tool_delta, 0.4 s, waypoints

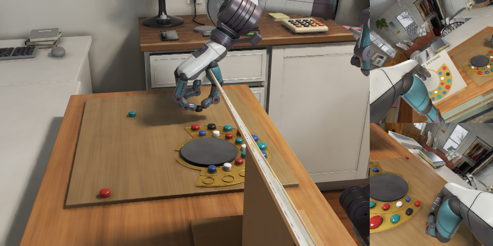R 20 438 1014, 0 100 0, -96 0 -29, 4, tips 24 38 134, 27 72 136, 9 54 83. L 283 158 525, 0 100 0, 99 0 13, 119, tips 21 14 152, 30 -130 154, 6 -130 154. Base. Camera 479, -1 43 90, 100 2 0

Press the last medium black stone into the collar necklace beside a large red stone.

R604498500500500511496t501505498i501494497m500501496 L500500500500500500500 B500500500
